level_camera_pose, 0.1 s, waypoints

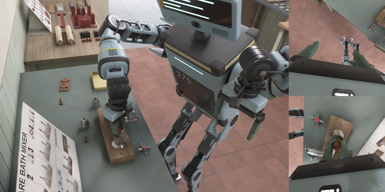R -64 721 698, 1 100 0, -62 1 -78, 26. L 295 508 532, 0 100 0, -62 0 79, 110. Base. Camera 850, 3 62 79, 100 -5 0
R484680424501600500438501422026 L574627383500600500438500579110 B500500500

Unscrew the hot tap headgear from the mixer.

R484680424501600500479500402001
